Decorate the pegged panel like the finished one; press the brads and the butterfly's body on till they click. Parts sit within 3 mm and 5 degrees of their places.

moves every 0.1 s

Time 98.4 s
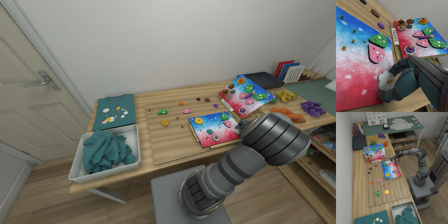C546 R611649348501600500539500592051t512506604i518570605m503570606e554558281

R498481505500501501500t500499500
R495477519500509501500t501501500i500501500
R492477534500517501500
R488484550500521500500
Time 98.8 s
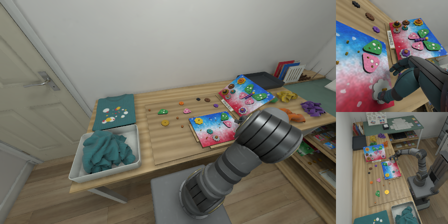C546 R609643354500600500547500588053t512506604i518572605m503572606e550557283

R486491558500522499500
R485499562500520500500
R485502564501516500500
R484504564501511500500
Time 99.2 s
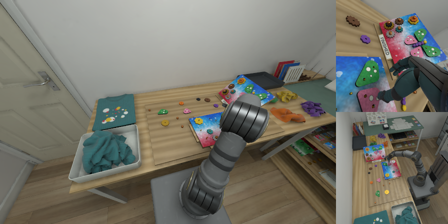C546 R606641371499600499565501576053t513506604i518572605m503572606e546561297

R484505563501507499500
R484506563
R484506562
R485508559
